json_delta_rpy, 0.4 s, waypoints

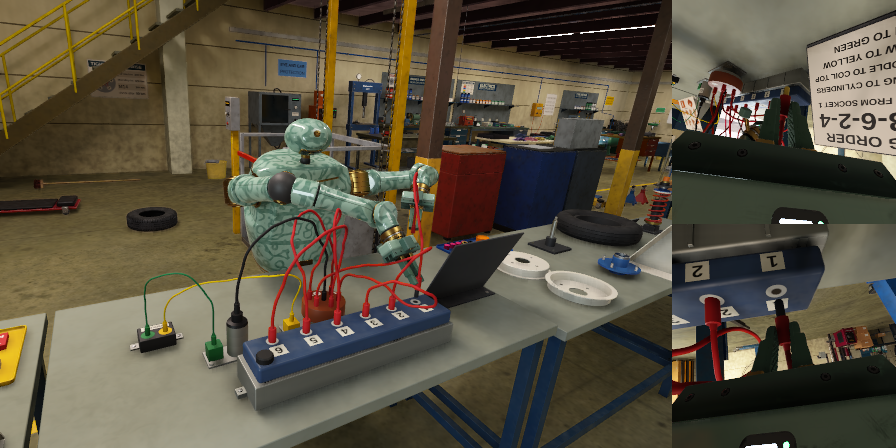R 708 68 160, 70 13 -70, -19 98 0, 15. L 475 246 222, 50 -49 -71, 70 71 0, 11. Base. Camera 1447 -627 627, -82 48 -31, 49 87 6

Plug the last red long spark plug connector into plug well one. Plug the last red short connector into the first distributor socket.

{"right": {"position": {"x": 0.7, "y": -0.6, "z": -15.8}, "grip": 0.00}, "left": {"position": {"x": 0.2, "y": -0.2, "z": -0.8}, "grip": 0.00}, "base": {"forward": 0.2, "left": 0.5, "turn_left": 0.0}}
